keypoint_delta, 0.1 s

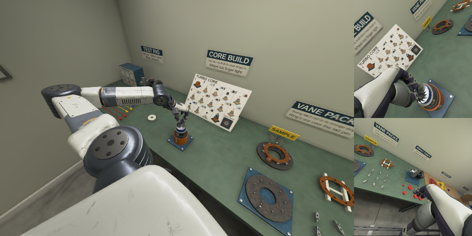R 530 246 -362, 0 100 0, 84 0 55, 96, tips 15 -12 123, 21 106 124, 4 106 125, -13 107 122, -28 104 102. L 24 473 475, -1 100 -1, -86 -1 -50, 7, tips 16 -36 124, 24 -57 125, 7 -58 126, -10 -42 56, -22 -41 51. Base. Head 57 43. Camera 1511, 0 69 73, 100 0 0

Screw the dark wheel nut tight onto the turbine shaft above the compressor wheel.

R500500500 L500500501505501510498500490t499489496i499504498m500506498r499499499l500500500 B500500500 E499500
